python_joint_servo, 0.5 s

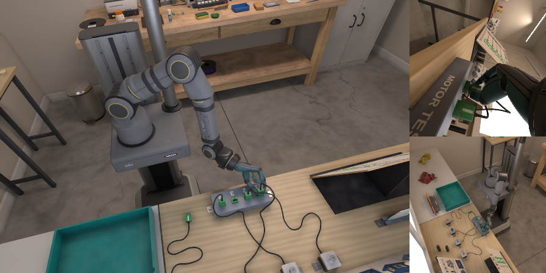R joints -73 53 -13 119 21 -62 -56, 376 384 59, 87 6 -48, 3 98 17, 5, tips 10 29 103, 13 56 105, 5 38 52. Torso joints 587. Base. Camera 742 150 783, -67 12 -73, 24 97 -7
arm.servo_j([-1.276, 0.923, -0.228, 2.080, 0.371, -1.077, -0.985])
arm.gripper.move(0.005)
arm.move_thumb(0.010, 0.029, 0.103)
arm.move_index(0.013, 0.056, 0.105)
arm.move_middle(0.005, 0.038, 0.052)
torso.move(0.587)
base.move(0.000, 0.000, 0.000)

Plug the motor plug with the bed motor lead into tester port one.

arm.servo_j([-1.273, 0.936, -0.226, 2.075, 0.367, -1.068, -0.982])
arm.gripper.move(0.000)
arm.move_thumb(0.016, 0.054, 0.092)
arm.move_index(0.017, 0.029, 0.094)
